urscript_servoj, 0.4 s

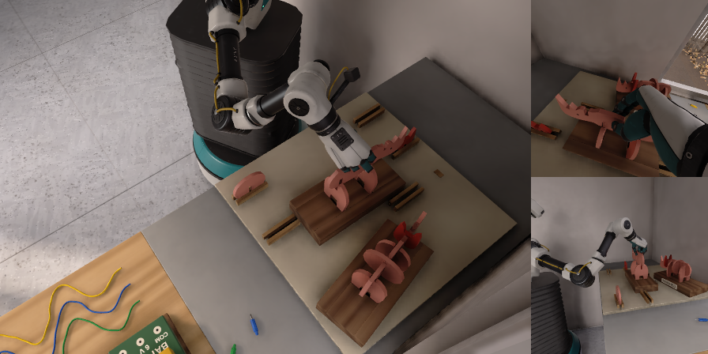R joints 59 58 96 54 -94 46, 577 -504 196, 26 35 -90, 83 -56 2, 5, tips 15 35 124, 24 55 125, 6 56 125, -9 40 59, -19 36 59. Torso joints 166. Base. Camera 617 -1078 1008, -24 46 -85, 91 41 -3
servoj([1.0254, 1.0049, 1.6811, 0.9447, -1.6455, 0.8077])
rq_move(242)
set_thumb([0.015, 0.035, 0.124])
set_index([0.024, 0.055, 0.125])
set_middle([0.006, 0.056, 0.125])
set_ring([-0.009, 0.040, 0.059])
set_little([-0.019, 0.036, 0.059])
set_torso([0.166])
set_base([0.000, 0.000, 0.0000])

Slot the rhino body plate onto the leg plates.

servoj([0.8461, 1.0867, 1.7280, 1.0063, -1.4852, 0.8651])
rq_move(255)
set_thumb([0.016, 0.045, 0.121])
set_index([0.023, 0.050, 0.123])
set_middle([0.006, 0.052, 0.123])
set_ring([-0.009, 0.040, 0.058])
set_little([-0.018, 0.036, 0.059])
